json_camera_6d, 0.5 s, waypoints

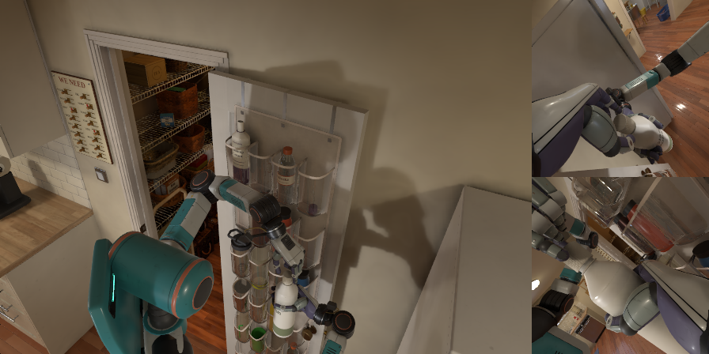R 34 387 1141, -99 3 -11, -11 -55 83, 42, tips 16 15 121, 20 80 123, 4 65 123, -12 71 120, -28 97 101. L 64 299 1079, -3 83 55, -77 -37 52, 25, tips 15 -17 122, 15 -78 123, 6 -36 87, -8 -31 78, -18 -32 71. Camera 2395, 2 -83 -55
{"right": {"position": [0.034, 0.387, 1.141], "rotation": [0.037, -0.834, -0.551, -0.107, -0.552, 0.827], "gripper": 0.042, "thumb": [0.016, 0.015, 0.121], "index": [0.020, 0.080, 0.123], "middle": [0.004, 0.065, 0.123], "ring": [-0.012, 0.071, 0.120], "little": [-0.028, 0.097, 0.101]}, "left": {"position": [0.064, 0.299, 1.079], "rotation": [-0.632, 0.416, -0.654, -0.775, -0.366, 0.516], "gripper": 0.025, "thumb": [0.015, -0.017, 0.122], "index": [0.015, -0.078, 0.123], "middle": [0.006, -0.036, 0.087], "ring": [-0.008, -0.031, 0.078], "little": [-0.018, -0.032, 0.071]}}

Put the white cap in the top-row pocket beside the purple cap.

{"right": {"position": [0.033, 0.387, 1.141], "rotation": [0.035, -0.834, -0.551, -0.106, -0.552, 0.827], "gripper": 0.027, "thumb": [0.017, 0.047, 0.114], "index": [0.020, 0.065, 0.122], "middle": [0.005, 0.046, 0.115], "ring": [-0.013, 0.068, 0.119], "little": [-0.028, 0.097, 0.101]}, "left": {"position": [0.063, 0.298, 1.078], "rotation": [-0.632, 0.417, -0.653, -0.775, -0.366, 0.516], "gripper": 0.025, "thumb": [0.015, -0.017, 0.122], "index": [0.015, -0.078, 0.123], "middle": [0.006, -0.037, 0.088], "ring": [-0.009, -0.032, 0.078], "little": [-0.018, -0.033, 0.071]}}
